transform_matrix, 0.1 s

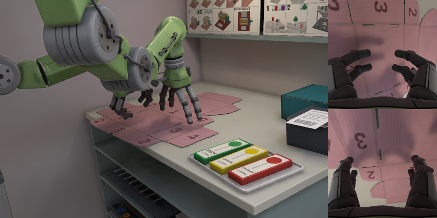R 496 123 921, 7 9 -99, -2 100 9, 126, tips 19 -74 147, 18 74 147, -18 74 147, -18 -74 147. L 409 255 923, 36 25 -90, 93 -7 35, 47, tips 18 32 132, 18 -31 130, -18 -31 130, -18 31 130. Base. Camera -110 -805 1273, 49 82 -29, 84 -53 -12
right matrix: -0.997 -0.021 0.074 0.496 -0.014 0.996 0.091 0.123 -0.075 0.090 -0.993 0.921; gripper: 0.126; thumb: 0.019 -0.074 0.147; index: 0.018 0.074 0.147; middle: -0.018 0.074 0.147; ring: -0.018 -0.074 0.147
left matrix: -0.025 0.933 0.359 0.409 0.965 -0.071 0.253 0.255 0.261 0.352 -0.899 0.923; gripper: 0.047; thumb: 0.018 0.032 0.132; index: 0.018 -0.031 0.130; middle: -0.018 -0.031 0.130; ring: -0.018 0.031 0.130
base: 0.000 0.000 0.000

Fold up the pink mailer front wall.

right matrix: -1.000 -0.026 0.006 0.470 -0.026 1.000 0.009 0.137 -0.006 0.009 -1.000 0.909; thumb: 0.018 -0.075 0.147
left matrix: -0.023 0.923 0.384 0.357 0.965 -0.079 0.249 0.250 0.260 0.376 -0.889 0.923; gripper: 0.044; thumb: 0.018 0.031 0.131; index: 0.018 -0.031 0.131; middle: -0.018 -0.031 0.131; ring: -0.018 0.032 0.130
